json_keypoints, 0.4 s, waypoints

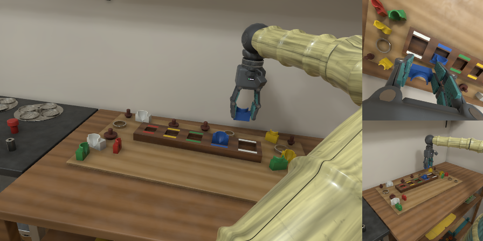R 828 -399 145, 1 0 -100, -7 100 0, 52. Base. Camera 14 -314 461, 90 13 -42, 18 -98 7
{"arm": {"points": [827.3, -398.6, 264.9, 830.9, -434.6, 145.0, 825.5, -362.9, 144.8]}, "base": [0.0, 0.0, 0.000]}

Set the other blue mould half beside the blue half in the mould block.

{"arm": {"points": [773.4, -343.5, 258.4, 772.2, -375.7, 138.2, 774.9, -309.7, 138.6]}}
